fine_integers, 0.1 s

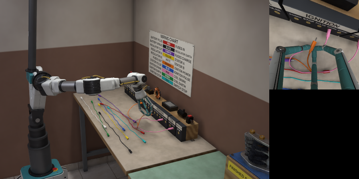R 696 -447 85, 34 -11 -93, -32 -95 0, 5, tips 0 -18 198, 5 1 200, -2 2 198. Base. Camera -322 -2151 997, 44 83 -34, 88 -47 0
69566,-44692,8544,29926,-4893,5530,477,0,-1825,19802,494,146,19965,-227,190,19841,0,0,0

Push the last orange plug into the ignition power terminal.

72335,-38619,7588,30617,-2320,5687,1872,0,-281,19288,-1926,-1149,18662,1887,-1109,18734,3,1,-2
